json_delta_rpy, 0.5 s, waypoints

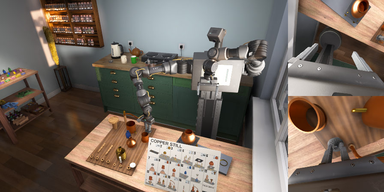R 366 -501 45, 0 0 -100, -40 -92 0, 23. L 311 -62 385, 0 0 -100, 0 -100 0, 110. Base. Camera 1532 -152 1079, -82 -25 -51, -25 96 -7

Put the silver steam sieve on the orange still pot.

{"right": {"position": {"x": 0.0, "y": 0.0, "z": -6.0}, "rotation": {"roll": -0.3, "pitch": -1.0, "yaw": 0.0}, "grip": 0.00}, "left": {"position": {"x": 0.0, "y": 0.7, "z": 0.9}}, "base": {"forward": 0.0, "left": 0.0, "turn_left": 0.1}}
